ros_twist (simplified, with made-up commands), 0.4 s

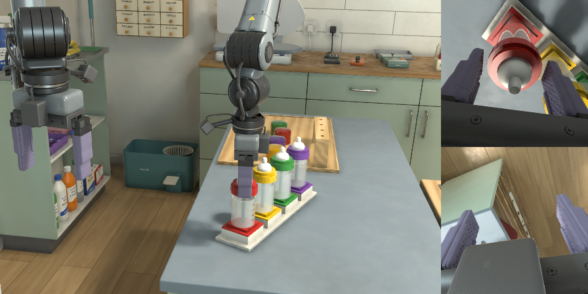R 369 -436 282, 0 0 -100, -94 -35 0, 94. L 447 -24 133, 0 0 -100, -56 83 0, 69. Base. Camera 1056 -884 605, -58 74 -35, 78 63 2

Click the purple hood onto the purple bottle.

right_twist: {linear: {x: 0.000, y: 0.000, z: 0.000}, angular: {x: 0.00, y: 0.00, z: 0.00}}
right_gripper: {position: 0.094}
left_twist: {linear: {x: -0.003, y: 0.005, z: 0.095}, angular: {x: 0.00, y: 0.00, z: 0.00}}
left_gripper: {position: 0.069}
cmd_vel: {linear: {x: 0.000, y: 0.000}, angular: {z: 0.000}}
